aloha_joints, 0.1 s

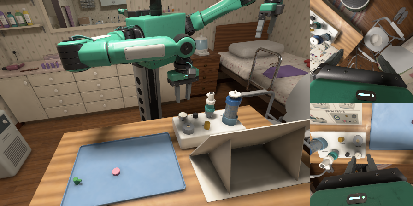R joints 99 56 -95 113 -85 90 76, 533 -271 235, 0 0 -100, -33 -94 0, 34. L joints 121 39 -102 91 -66 97 -129, 597 212 414, 0 0 -100, 0 100 0, 110. Torso joints 642. Base. Camera 927 -697 579, -69 49 -53, 62 78 -8
[2.111, 0.682, -1.780, 1.595, -1.154, 1.699, -2.245, 1.00, 1.733, 0.974, -1.666, 1.969, -1.476, 1.567, 1.327, 0.31, 0.642, 0.000, 0.000, 0.000]

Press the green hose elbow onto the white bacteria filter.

[2.111, 0.682, -1.780, 1.595, -1.154, 1.699, -2.246, 1.00, 1.709, 1.127, -1.673, 1.993, -1.507, 1.563, 1.476, 0.29, 0.642, 0.000, 0.000, 0.000]
